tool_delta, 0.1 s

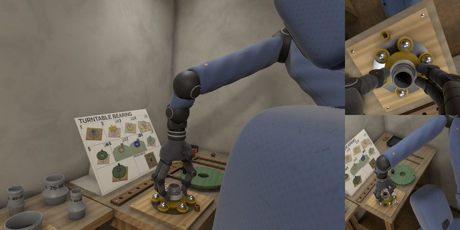R 22 362 725, 1 100 -1, -87 0 -48, 50, tips 0 -37 176, 15 35 178, -15 36 178. Base. Camera 417, 1 15 99, 100 -4 0

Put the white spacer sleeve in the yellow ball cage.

R499500507500500500486t500505499i500496499m500496500 B500500500
